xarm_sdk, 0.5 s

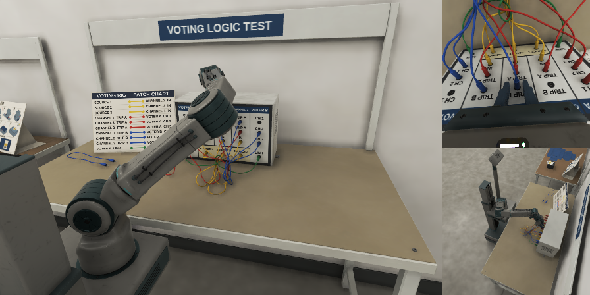R 642 -161 208, 51 2 -86, -2 100 1, 27. Base. Camera -413 -493 544, 88 28 -39, 29 -96 -4
arm.set_servo_cartesian([642.4, -160.7, 208.2, 179.3, 30.8, -179.2])
arm.set_gripper_position(212)
base.move(0.0, 0.0, 0.0)

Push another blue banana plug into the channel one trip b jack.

arm.set_servo_cartesian([558.2, -124.0, 248.5, 179.3, 30.1, -183.6])
base.move(0.2, 0.0, 0.0)
